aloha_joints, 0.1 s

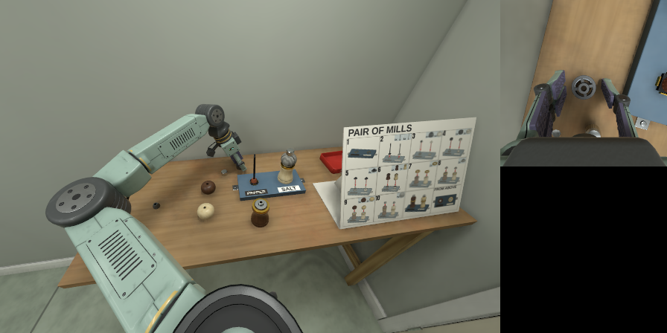R joints -51 96 82 95 72 78 -150, 779 -58 885, 10 -36 -93, -96 -27 0, 55. Torso joints 602. Base. Head -9 41. Camera 239 -13 1340, 74 -12 -66, -16 -99 0
[-0.895, 1.675, 1.432, 1.659, 1.257, 1.365, -2.613, 0.46, 0.602, 0.000, 0.000, 0.000, -0.160, 0.721]

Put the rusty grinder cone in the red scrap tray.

[-0.886, 1.700, 1.399, 1.633, 1.217, 1.408, -2.568, 0.46, 0.602, 0.000, 0.000, 0.000, -0.159, 0.720]
